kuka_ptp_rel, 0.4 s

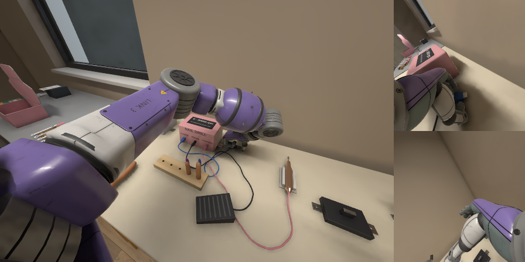R joints 128 68 -35 139 -103 88 -52, 434 -162 410, 53 73 -43, 81 -59 0, 96, tips 15 -12 123, 21 106 124, 4 106 125, -13 107 122. L joints 130 26 -116 77 -106 95 -32, 614 235 -2, 13 1 -99, 7 -100 0, 14, tips 17 -26 107, 17 -67 108, 7 -44 74, -10 -40 66. Torso joints 308. Base. Head 43 36. Camera 182 60 405, 59 55 -58, 68 -73 0

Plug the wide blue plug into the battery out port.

L: PTP_REL {A1 0.61, A2 2.80, A3 -0.78, A4 8.37, A5 -3.31, A6 0.04, A7 9.14}
L: GRIP(14.2)
